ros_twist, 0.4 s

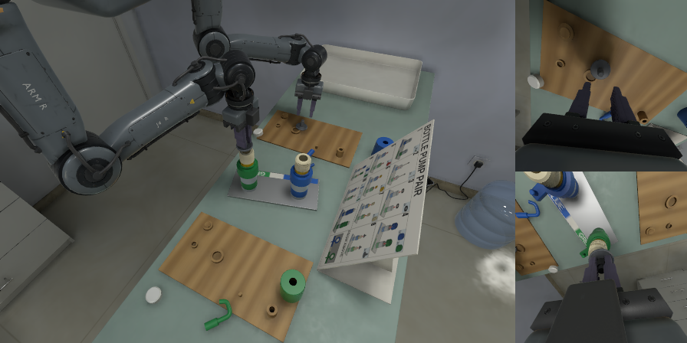R 203 50 226, 0 0 -100, -9 -100 1, 14. L 261 413 97, -2 -9 -100, 97 23 -4, 38. Base. Camera 507 -407 724, -33 56 -76, 89 46 -4

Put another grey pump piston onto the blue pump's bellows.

right_twist: {linear: {x: -0.004, y: 0.014, z: -0.032}, angular: {x: 0.00, y: 0.00, z: 0.00}}
right_gripper: {position: 0.000}
left_twist: {linear: {x: -0.017, y: 0.031, z: -0.043}, angular: {x: 0.00, y: -0.01, z: 0.06}}
left_gripper: {position: 0.038}
cmd_vel: {linear: {x: 0.000, y: 0.000}, angular: {z: 0.000}}
